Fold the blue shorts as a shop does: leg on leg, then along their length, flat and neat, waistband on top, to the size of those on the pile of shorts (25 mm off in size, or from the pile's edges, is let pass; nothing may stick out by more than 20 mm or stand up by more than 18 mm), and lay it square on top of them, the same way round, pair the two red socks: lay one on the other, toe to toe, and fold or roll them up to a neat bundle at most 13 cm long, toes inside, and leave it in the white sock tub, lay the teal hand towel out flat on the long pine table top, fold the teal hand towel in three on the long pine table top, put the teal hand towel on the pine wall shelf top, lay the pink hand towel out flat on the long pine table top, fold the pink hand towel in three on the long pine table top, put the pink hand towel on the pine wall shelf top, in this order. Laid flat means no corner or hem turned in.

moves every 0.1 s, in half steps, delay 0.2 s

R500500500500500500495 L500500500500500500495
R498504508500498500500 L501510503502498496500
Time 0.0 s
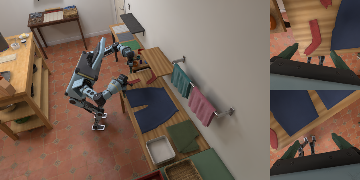C547 R457846561500600500497500400110e404803506 L473846655500600500497500400110e429802717

R494512520500494500487 L506524505502492492491
R489522535500488500500 L511542510503486486500
R483530545500484500491 L514554516504484480492
R481534553500484500500 L519558519506482476500
R479532557500484500492 L523556521506480476491
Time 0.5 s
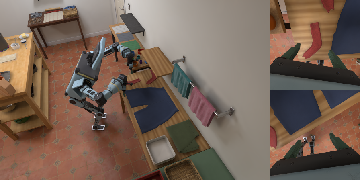C547 R455851568499600500505500400088e407804508 L475854657510599503506502400089e429805721

R478532559500482500500 L525552522506480476500e497514514
R479532561500482500492e525500529 L526548523506480476492e498508508
R479530561500482500500e526502532 L528542524506480476500
R476528562500484500493e528502537 L530536525506480476493
R475530564500484500500e528504537 L533534527506482480500
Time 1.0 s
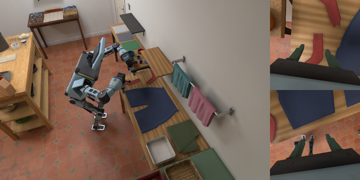C547 R449859584500600500521500402072e414805515 L482867662531594512525504403072e428809724

R477528565501486498495e528502542 L535528528504486484495
R474530567502486501500 L539526529503490486500
R473528569502486501494 L541524533504492488494
R472526571500488500500 L548522534503492490500
R469526572500488500494 L551520536504490488494
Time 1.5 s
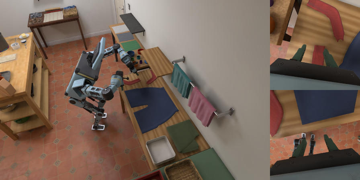C547 R442867602500600500535500406054e422807528 L492876670543588520538502407054e429814724

R468526574501488498500 L553518537504490488500
R465524574501488498497e524504567 L556514539504492488497e506510492
R469520567502488501500e518502564 L552510534501492489500e504504493
R477516553502492501500 L541504529500494491500e503506495
R485510533500494500500 L526502518
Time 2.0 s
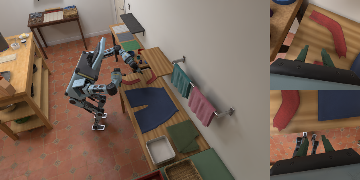C547 R434874622500600500545500411045e429808545 L507880680549583526546500411045e430817722

R493504512 L511500506501500498500
hold
hold
R500500500
Le502510501
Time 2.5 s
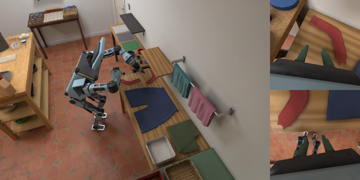C547 R432875626500600500547500412045e430809549 L510880682551582527547500412045e430818722

Le498526508
Le501542507
Le499544506
Le497544505
Le499540502
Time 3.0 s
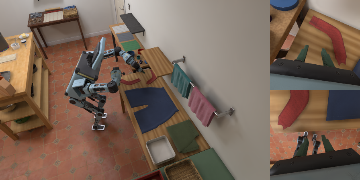C547 R432875626500600500547500412045e430809549 L510880682551582527547500412045e430826724

Le497544501
L500502500e499540497
Le499524497
L500502500
hold
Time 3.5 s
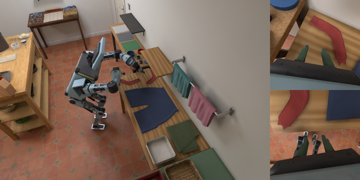C547 R432875626500600500547500412045e430809549 L511880682551582526547500412045e430836724

hold
B501499499
B506495497
B514489493
B522482489
B528476486
B534471483
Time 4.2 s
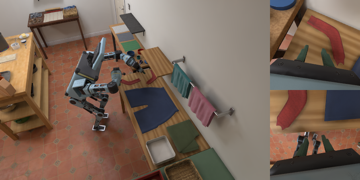C547 R437875620500600500546500411045e434809543 L516880674551582525545499411045e437836717

B538468481
B540466480
B541465479
B540466479
B537468481
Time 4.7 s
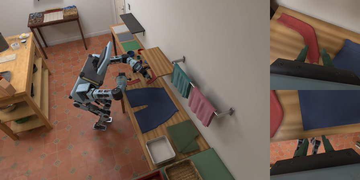C547 R456875593500600500539500408045e447809517 L539880642553582522538500408045e463836691

B533472483
B528476486
B521482489
B513489493
B506495497
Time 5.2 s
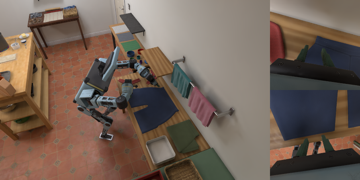C547 R470875570500600500533500406045e457809495 L556880614554582519533500406045e482836668

hold
hold
hold
hold
hold
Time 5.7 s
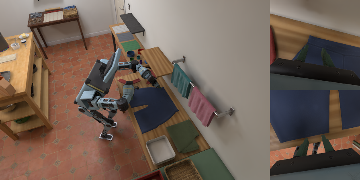C547 R471875569500600500533500406045e457809494 L557880612554582518532500405045e484836666

Re503520495
Re505542494 Le500500500
Re506550497
Re505552498
Re504552500
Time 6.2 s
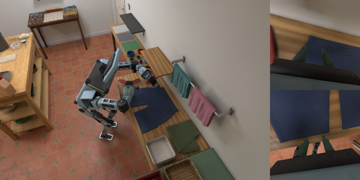C547 R471875569500600500533500406045e458816493 L557880612554582518532500405045e484835666

R492502520
R483502545 L501498503
R475504573 L501500507
R471508586 L503504508
R468512587 L503508508
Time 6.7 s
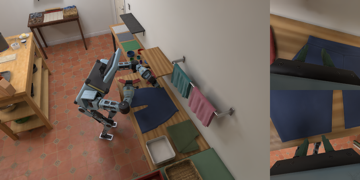C547 R468876578500600500533500406045e462823501 L557880613554582518532500405045e484836666

R469514581 L504508509
R472518575 L507510508
R473522569 L509512509
R477526560 L510514512
R480528555 L511516513
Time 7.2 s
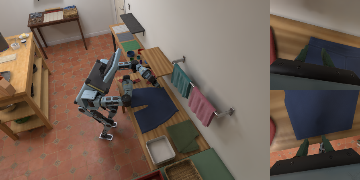C547 R460880600500600499533499406045e464825523 L559883615554582518532500405045e484837667

R484536548 L515526515
R486546540e493538539 L520534517
R489548530502502501500e493546526 L524536515
R492546520 L521534511
R497530510 L511524508
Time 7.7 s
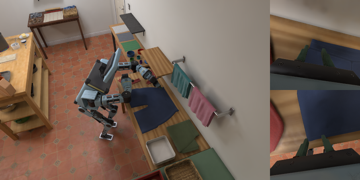C547 R456889611500600500533500406045e463833535 L563889619554582518532500405045e483840667

L504508505
hold
hold
hold
R500504500 L502504501
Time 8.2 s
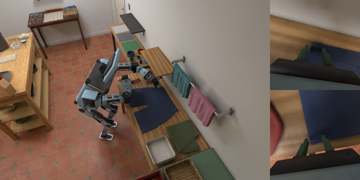C547 R455894613500600500532500405045e462835536 L566893620554582518532500405045e483842666

R500506500 L504506502
R500506500 L504506500
R500506500 L504506500
R500506500 L504506500
R500504500 L504506502
R500504500 L504506502
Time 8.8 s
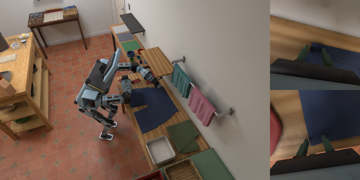C547 R455896613500600500532500405045e462836536 L567895620554582518532500405045e483842665

R500506500 L504506502
R500506500 L504506502
R500506500 L502506501
L502504501
hold
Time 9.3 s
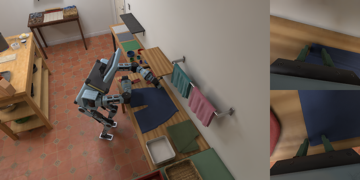C547 R455897613500600500532500405045e462837536 L567896621554582518532499405045e483843665

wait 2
R502502501 L502506501
R502504501
R500506500 L502506501
R500506500 L504508502
R500506500
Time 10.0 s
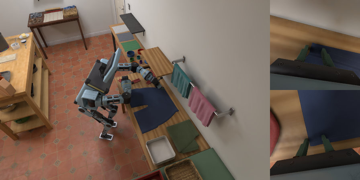C547 R455898613500600500532500405045e462837536 L568896620555582518532499405045e483843665

L502508501502498501500
hold
hold
R500508500
R500506500500500500492 L504508502502500501494
R501506498 L503508499
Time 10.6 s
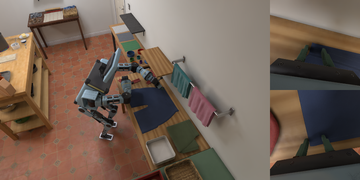C547 R455898613500600500532500405045e462837536 L568896620555582518533500405044e483843664

R503506495502500501490 L503508499502500501493
R503506495502500501494 L504508497
R504506493499500502490 L504508497499500502490
R504506493 L505510496
R503506495502500501493 L504510497502498501496
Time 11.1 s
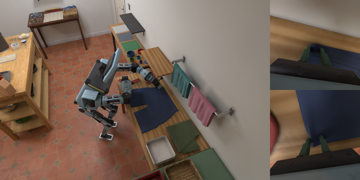C547 R456898612500600500533500405025e462837535 L568896619555582518532499405023e483843663

R502506492 L505510496
R502506492500500500494 L505510496502500501492
R504506493 L503510495
R504508493499500502493 L502510496499500502496
R504506493499500502493 L505510494
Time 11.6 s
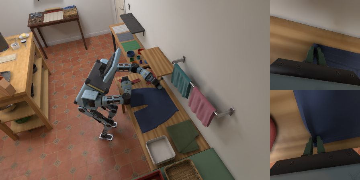C547 R456898610500600500533500405009e463837533 L569896618555582519532500405007e484843661

R503508490 L504510493
R503506490 L504510493
R503506490 L504510493
R503506495500500500500
R502506496
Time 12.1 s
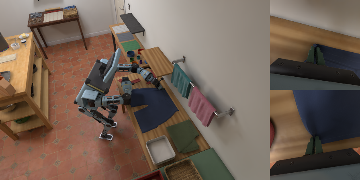C547 R457898609500600500533500405005e463837532 L570896616555582519533500405007e484843660

L502510496
hold
hold
R501508498
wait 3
R502494496 L501504498
R501480494 L502498496
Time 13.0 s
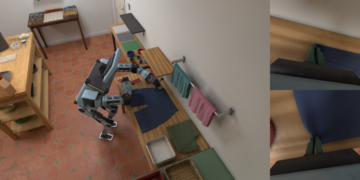C547 R457898609500600500533500406005e463837531 L570896616555582519533500405006e484843659

R501466494499500502500 L500488496
R501454494 L500480496
R505450491 L500478496
R507450488 L500480496
R506450485 L501482494503500499500
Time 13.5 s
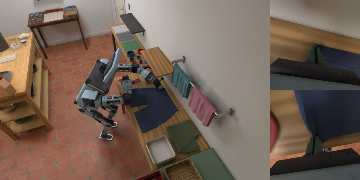C547 R458887606500600500533500405005e464832530 L570892615554582518532500405005e485842659

R507450483 L503482495
R508452480 L500484496
R511454479 L500486496
R509458478 L502486496499500497500
R510460476 L503486495
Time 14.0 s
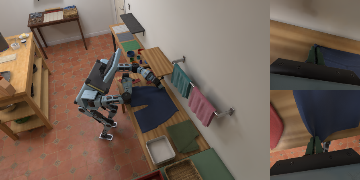C547 R460874601500600500533500405005e464825525 L570887614555582519532501405005e485840658

R510462476 L503488495
R512464473 L501488494501500498500
R511466470 L501488494
R513466466 L502488492501500498500
R514468465 L502490492
